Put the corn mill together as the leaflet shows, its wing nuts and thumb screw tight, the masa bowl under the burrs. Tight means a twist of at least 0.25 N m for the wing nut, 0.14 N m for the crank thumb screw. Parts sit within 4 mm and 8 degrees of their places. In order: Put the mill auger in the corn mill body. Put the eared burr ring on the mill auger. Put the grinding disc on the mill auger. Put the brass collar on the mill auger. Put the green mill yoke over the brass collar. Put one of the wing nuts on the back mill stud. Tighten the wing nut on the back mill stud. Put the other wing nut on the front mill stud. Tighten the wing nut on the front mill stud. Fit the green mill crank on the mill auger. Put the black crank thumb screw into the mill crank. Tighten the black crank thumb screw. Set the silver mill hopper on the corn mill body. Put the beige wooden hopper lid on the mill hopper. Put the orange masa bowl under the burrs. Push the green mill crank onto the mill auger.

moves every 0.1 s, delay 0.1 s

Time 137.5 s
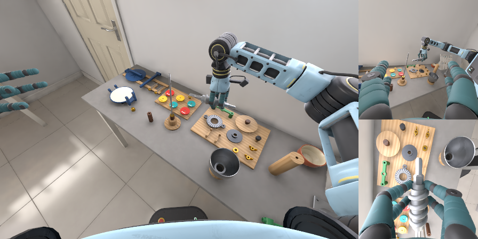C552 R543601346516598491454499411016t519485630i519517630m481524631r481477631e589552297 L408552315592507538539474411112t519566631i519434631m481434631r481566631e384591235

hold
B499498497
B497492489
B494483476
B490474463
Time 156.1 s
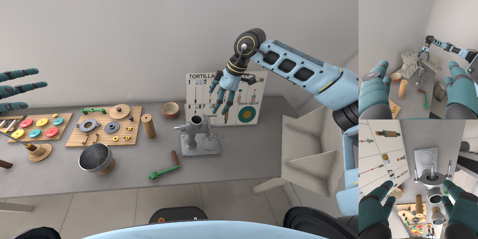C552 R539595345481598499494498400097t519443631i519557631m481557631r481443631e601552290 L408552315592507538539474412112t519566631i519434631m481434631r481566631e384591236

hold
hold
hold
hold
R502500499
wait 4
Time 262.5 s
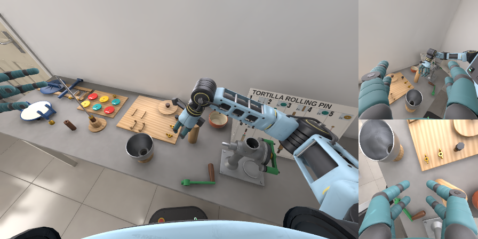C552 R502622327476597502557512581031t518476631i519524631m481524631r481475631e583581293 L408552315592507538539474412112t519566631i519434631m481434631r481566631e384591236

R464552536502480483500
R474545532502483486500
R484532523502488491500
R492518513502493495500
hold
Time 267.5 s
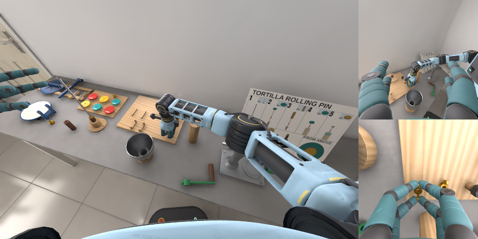C552 R488652343500600500534500594000t519493631i519508631m481506631r481491630e548581297 L408552315592507538539474411112t519566631i519434631m481434631r481566631e385591236

R514450493501528507500e537497505
R521448491500537509500
R527448490499543511500
R533450489498546512500
R537454488496547513500
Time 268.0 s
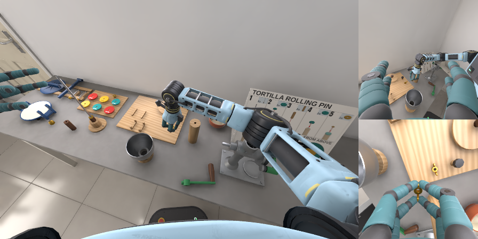C552 R493633340491600503565504576000t519493631i519508631m481506630r481491630e563580298 L408552315592507538539474411112t519566631i519434631m481434631r481566631e385591236

R540458487494547515500
R543462487493546516500
R545466487491546517500
R548469487489545517500
R550473487487544518500
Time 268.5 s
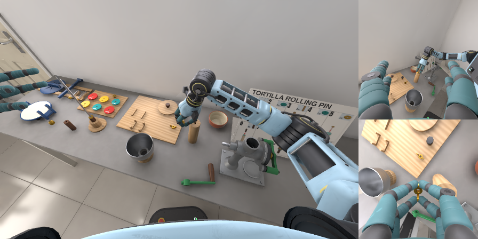C552 R507617336474596508595524523000t519493631i519508631m481506630r481491630e585581292 L408552315592507538539474411112t519566631i519434631m481434631r481566631e384591236

R552476487486543518500e552502460
R554479486484542519500
R555482486483542520500
R556485486481541521500
R557487486480540522500
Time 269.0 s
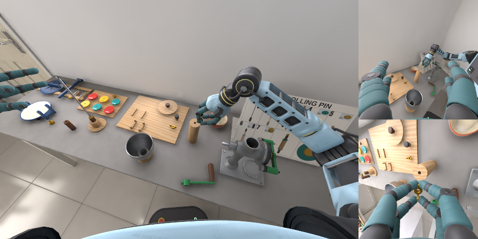C552 R526607331456589512581546463000t519493631i519508631m481506630r481491630e606581275 L408552315592507538539474411112t519566631i519434631m481434631r481566631e384591236

R558489485478538523500
R558491484477536523500
R557492483475534524500
R556493484474533524500e519390456
R556495486473533524500
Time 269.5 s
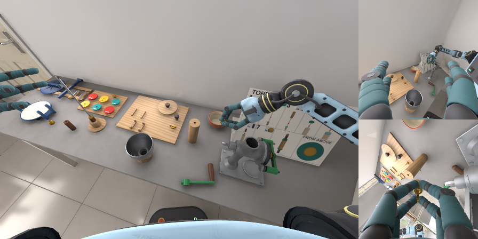C552 R548603324437576516534546418000t519493631i519508631m481506630r481491630e624563251 L408552315592507538539474411112t519566631i519434631m481434631r481566631e384591236

R558497488472533524500
R560498489471532524500
R560500486470530525500
R557503484469527526500
R555506483468525527500
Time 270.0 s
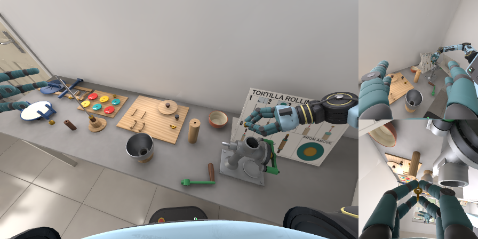C552 R569601318422558521484513402000t519493631i519508631m481506630r481491630e624534240 L408552315592507538539474411112t519566631i519434631m481434631r481566631e384591236

R551509483467522528500
R549511483466520528500
R546515483465518529500
R544519484464516529500
R540524485463514530500
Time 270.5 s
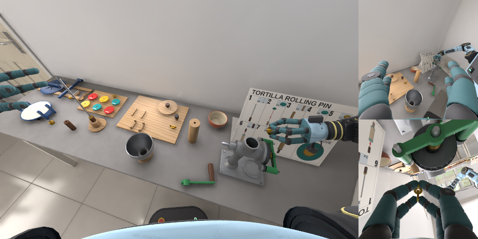C552 R588604312411536526460461417000t519493631i519508631m481506630r481491630e625536239 L408552315592507538539474411112t519566631i519434631m481434631r481566631e384591236

R536529486463511530500
R531533487464509529500
R525536490466507527500
R518534493470504524500
R511531495476503520500
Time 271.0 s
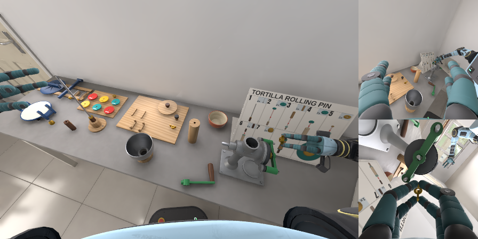C552 R603614307405512529475415454000t519493631i519508631m481506630r481491630e625555244 L408552315592507538539474411112t519566631i519434631m481434631r481566631e384591236

R506523496483501514500
R502514497
R500507498
R499502499498500501500i501478488m501480489r501521489
hold
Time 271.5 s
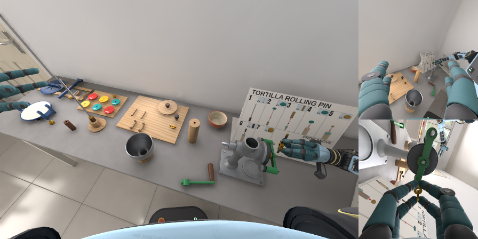C552 R606622306405500530492404475000t519493631i519508631m481506630r481491630e623569247 L408552315592507538539474411112t519566631i519434631m481434631r481566631e384591236

hold
hold
R498500500
R495500500
R493500501
R492499501500500499500
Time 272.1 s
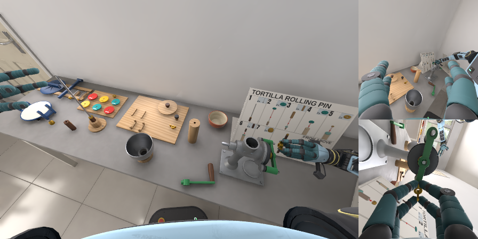C552 R605623306405500530492403476000t519493631i519508631m481506631r481491630e623570247 L408552315592507538539474411112t519566631i519434631m481434631r481566631e384591236

R493499502
R493499502
R493500501
R493500501
R493500501
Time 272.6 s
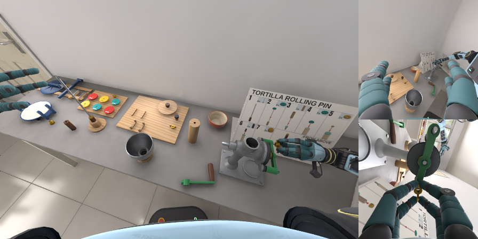C552 R602622307405501530491403476000t519493631i519508631m481506631r481491630e623568247 L408552315592507538539474411112t519566631i519434631m481434631r481566631e384591236

R493499501
R493499501
R494499501
hold
R500500499
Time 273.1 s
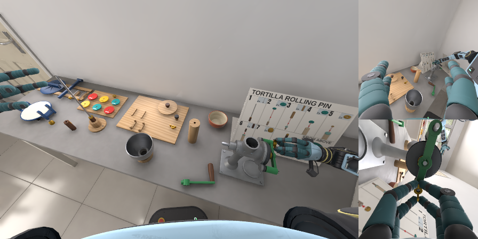C552 R600622308405501530491403476000t519493631i519508631m481506631r481492630e623567247 L408552315592507538539474411112t519566631i519434631m481434631r481566631e384591236

hold
hold
Rt499514493i501478488m501480488r501520489
hold
hold
R500500499490500503500
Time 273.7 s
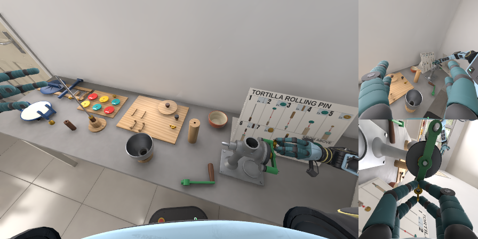C552 R600622308405501530492403476000t518493631i519508631m481506631r481492630e623568247 L408552315592507538539474411112t519566631i519434631m481434631r481566631e384591236

R500500499477500507500
R500500499459500512500
R500500499445501516500
R499500499436501519500
R499500499435501519500
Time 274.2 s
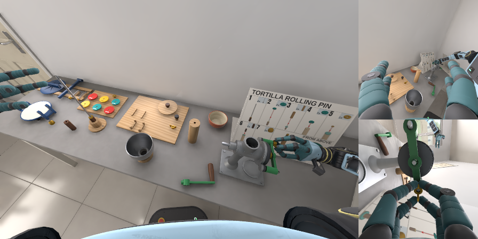C552 R600622308405501530505402519000t518493631i519508631m481507631r481492630e623568247 L408552315592507538539474411112t519566631i519434631m481434631r481566631e384591236

R500500499452500514500
R500500499472500508500
hold
hold
Rt500514493i501478488m501479488r501520489
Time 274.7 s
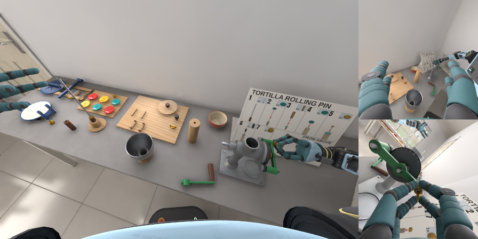C552 R600622308405501530519426564000t518493631i519508631m481507631r481492630e623567247 L408552315592507538539474411112t519566631i519434631m481434631r481566631e384591236

hold
Rt500507497i500489495m500489495r500510495
R500500499500501499500t499500500i500499500m500501500r500500499
R500499499499503498500t500498500i500502500m500502500r500498500
R501498499498506495500t500496500i500504500m500504500r500496500
R501496500498509492500t500489499i500510499m500510499r500489500
R503495499497512489500t500481499i500518499m500517499r500483500
R503494499497514488500t501486500i500514500m500514500r500487501
